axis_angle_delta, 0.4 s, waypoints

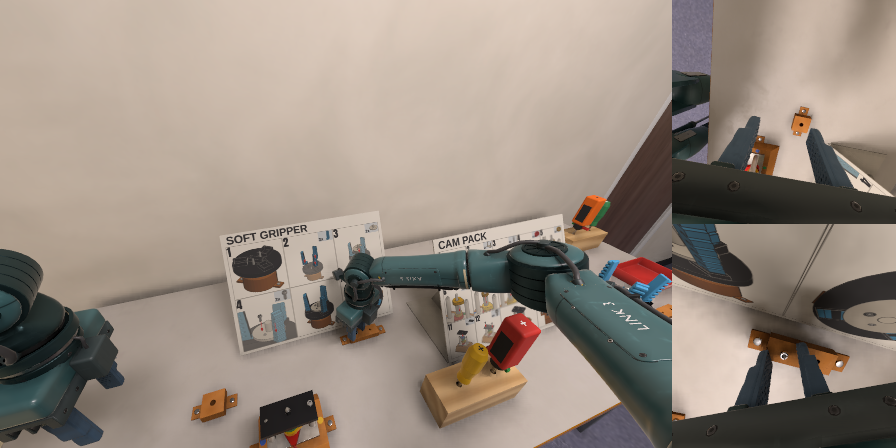R 495 -119 31, 1 0 -100, 64 -77 1, 29. L 303 271 229, 0 2 -100, 99 16 0, 53. Base. Head -8 32. Camera 118 -12 597, 84 -12 -53, -14 -99 0

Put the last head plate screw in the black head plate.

right rotation: 0.09 0.98 0.18 0.4; gripper: 0.0
left position: 0.0 0.0 0.0; rotation: -0.97 -0.20 0.11 0.5
base: -0.1 0.0 0.0
head: 0.0 0.1
